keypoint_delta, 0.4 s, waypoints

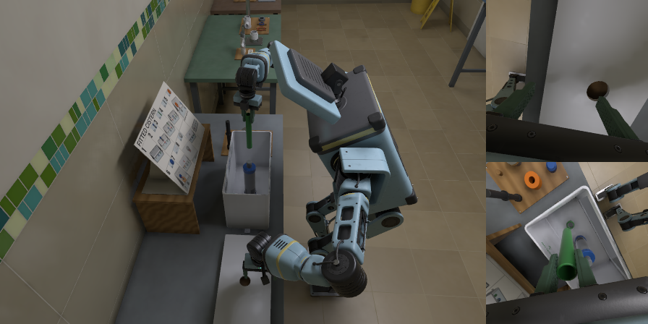R -15 902 1189, 0 100 0, 92 0 -40, 25. L 15 1192 608, -1 100 1, -100 -1 8, 98. Base. Camera 1264, -3 70 71, 100 4 0

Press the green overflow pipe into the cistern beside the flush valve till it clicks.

R504620480523500483481499519 L500500500 B500500500
